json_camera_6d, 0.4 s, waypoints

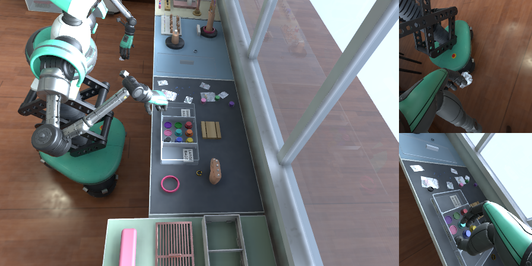R -187 -96 1194, -14 61 78, 78 -42 46, 30, tips 16 24 124, 23 69 125, 6 70 125, -10 40 66, -21 39 60. L -487 -551 1923, 4 42 91, 52 -79 33, 92, tips 15 12 123, 21 -90 126, 4 -99 126, -13 -91 122, -31 -95 107. Base. Camera 1827, 14 -61 -78
{"right": {"position": [-0.187, -0.096, 1.194], "rotation": [-0.608, -0.675, 0.418, 0.781, -0.417, 0.465], "gripper": 0.030, "thumb": [0.016, 0.024, 0.124], "index": [0.023, 0.069, 0.125], "middle": [0.006, 0.070, 0.125], "ring": [-0.010, 0.040, 0.066], "little": [-0.021, 0.039, 0.060]}, "left": {"position": [-0.487, -0.551, 1.923], "rotation": [-0.852, -0.459, 0.251, 0.521, -0.785, 0.334], "gripper": 0.092, "thumb": [0.015, 0.012, 0.123], "index": [0.021, -0.090, 0.126], "middle": [0.004, -0.099, 0.126], "ring": [-0.013, -0.091, 0.122], "little": [-0.031, -0.095, 0.107]}, "base": [0.000, 0.000, 0.000]}

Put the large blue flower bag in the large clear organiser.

{"right": {"position": [-0.187, -0.095, 1.194], "rotation": [-0.608, -0.675, 0.418, 0.781, -0.417, 0.465], "gripper": 0.031, "thumb": [0.015, 0.023, 0.124], "index": [0.024, 0.070, 0.126], "middle": [0.007, 0.070, 0.126], "ring": [-0.010, 0.040, 0.066], "little": [-0.021, 0.040, 0.059]}, "left": {"position": [-0.478, -0.603, 1.888], "rotation": [-0.966, -0.254, 0.049, 0.251, -0.870, 0.424], "gripper": 0.093, "thumb": [0.015, 0.012, 0.123], "index": [0.021, -0.091, 0.126], "middle": [0.004, -0.098, 0.125], "ring": [-0.013, -0.091, 0.122], "little": [-0.031, -0.095, 0.107]}, "base": [0.000, 0.000, 0.000]}
